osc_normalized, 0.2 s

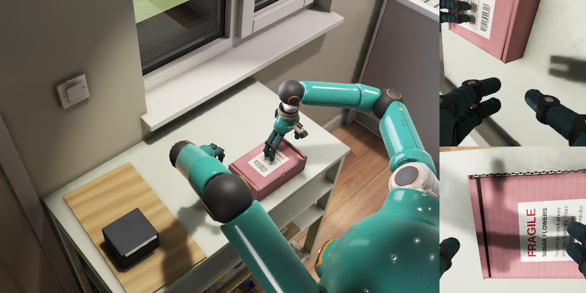R 485 -325 99, -1 -5 -100, 21 98 -5, 110, tips 0 -64 146, 12 63 147, -12 63 147. L 579 -72 170, 8 -60 -79, -1 79 -61, 24, tips 0 21 145, 12 -20 147, -12 -19 146. Base. Camera 49 628 1242, 39 -54 -75, -79 -61 2

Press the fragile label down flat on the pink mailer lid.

[0.026, 0.120, -0.013, 0.000, 0.000, 0.000, -0.73, 0.000, 0.000, 0.000, 0.000, 0.000, 0.000, 0.000, 0.000, 0.000, 0.000, 0.000, 0.000, 0.000, 0.000, 0.000, 0.62, 0.000, 0.000, 0.000, 0.000, 0.000, 0.000, 0.000, 0.000, 0.000, 0.000, 0.000, 0.000]
